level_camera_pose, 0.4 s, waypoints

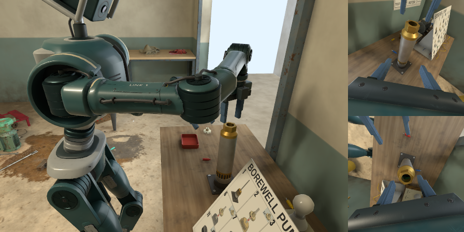R 196 335 691, -1 100 0, 84 0 54, 58. L 120 411 788, 49 55 -68, -81 0 -59, 75. Base. Camera 633, 0 44 90, 100 -1 0
R549584423499600500584500554058 L530603447549555432419500441075 B500500500

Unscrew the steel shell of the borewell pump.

R549593423499600500583500556058
